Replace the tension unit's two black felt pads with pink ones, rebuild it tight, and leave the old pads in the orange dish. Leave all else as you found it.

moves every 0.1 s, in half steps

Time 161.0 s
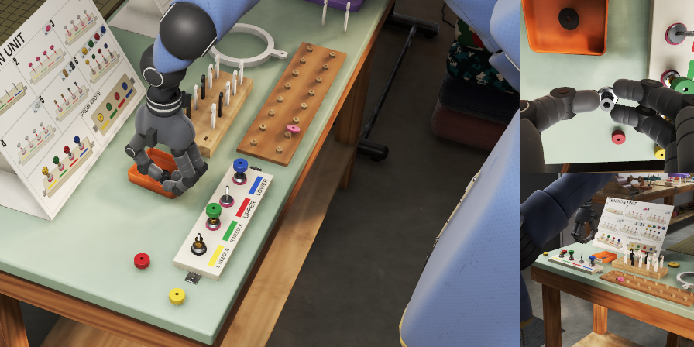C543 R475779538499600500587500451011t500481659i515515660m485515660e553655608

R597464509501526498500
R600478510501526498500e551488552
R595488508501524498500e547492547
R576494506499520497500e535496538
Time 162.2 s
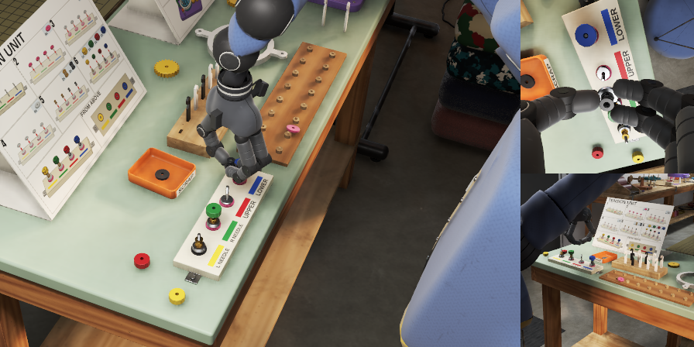C543 R503774542500600500572500431011t500481659i515515660m485515660e568651622

R494552504
R494560504
R497548501
R501526498e490516503
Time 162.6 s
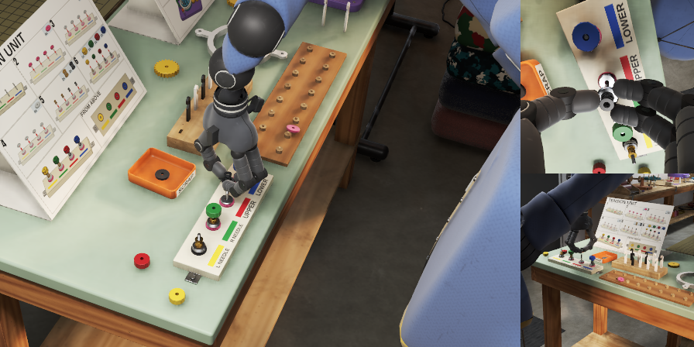C543 R501785543500600500572500431011t500481659i515515660m485515660e563658624

Re497504501
hold
hold
Rt500506496m500496498
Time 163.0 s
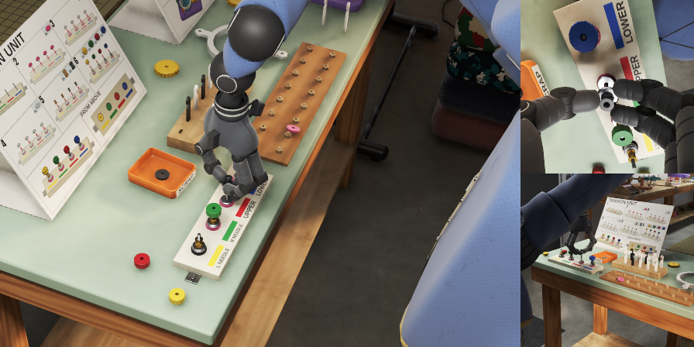C543 R502786543500600500572500431011t500481659i515515660m485515660e563658624

R499500497
R499504497
R501508498
R501510498
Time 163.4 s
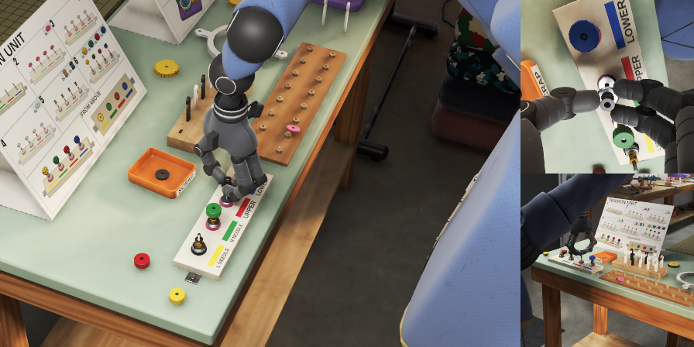C543 R502787543500600500572500431011t500481659i515515661m485515660e562659624

R501510498
R499508496
R501508496
R501510498
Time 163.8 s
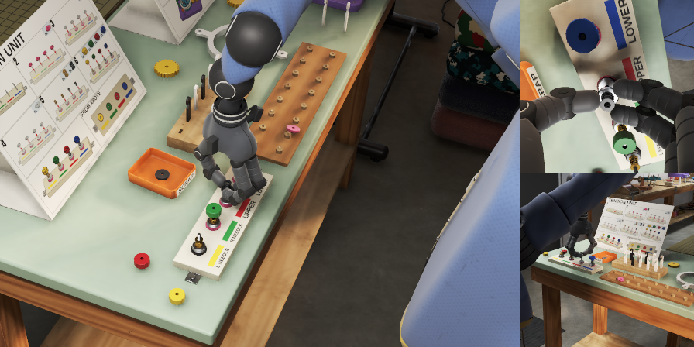C543 R501789543500600500572500431011t500481659i515515661m485515660e561661624

R501510498
R499510497
R499508496
R501508496
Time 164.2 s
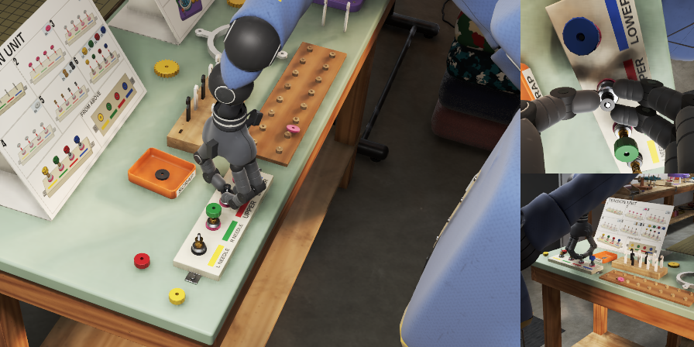C543 R501792543500600500572500431011t500481659i515515661m485515660e560663624

R501508496
R501510498
R499510497
R499510497
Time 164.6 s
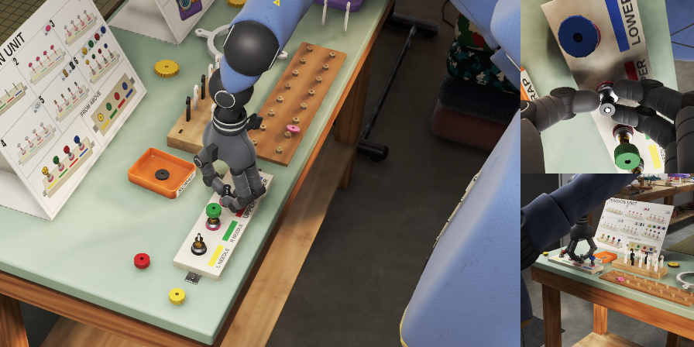C543 R501794543500600500572500431011t500481659i515515661m485515660e559664624

R501506498
R501502496
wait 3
Rt500504498i500497498m500497499
Rt500501500i500499500m500499500
Rt500499500i500501500m500501500
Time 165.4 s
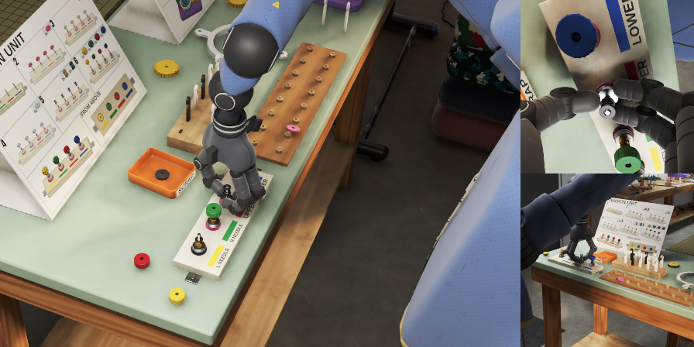C543 R501795543500600500572500431012t500481659i515515661m485515660e558665624

Rt500497500i500503500m500503500
Rt500496500i500504500m500504500
Rt500494500i500507500m500507500
R501498498t500495500i500507500m500508500
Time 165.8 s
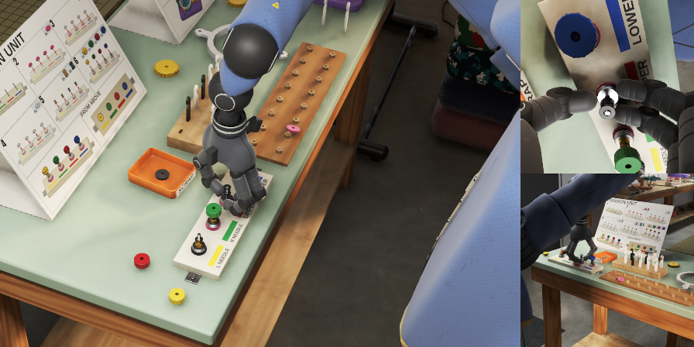C543 R501796543500600500572500431018t500478659i515518661m485518661e558665624

Rm500506500
hold
hold
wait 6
R501492498e504494499
